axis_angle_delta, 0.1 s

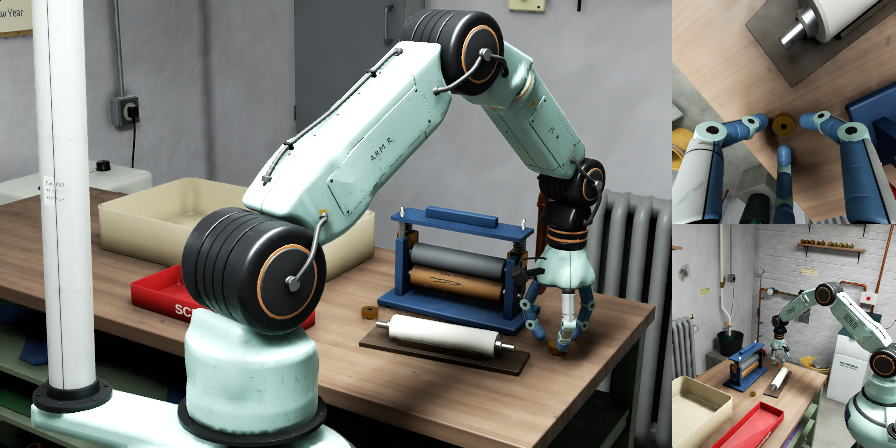R 532 -238 31, -1 0 -100, 93 38 -1, 42, tips 0 -29 146, 25 14 146, -25 15 146. Base. Camera -835 -469 638, 87 39 -30, 41 -91 0

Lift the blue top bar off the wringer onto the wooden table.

position: 0.0 0.0 4.0; rotation: 0.35 0.92 -0.16 0.1; gripper: 4.2; thumb: 0.0 0.0 0.1; index: 0.1 0.1 0.0; middle: 0.0 0.0 0.0
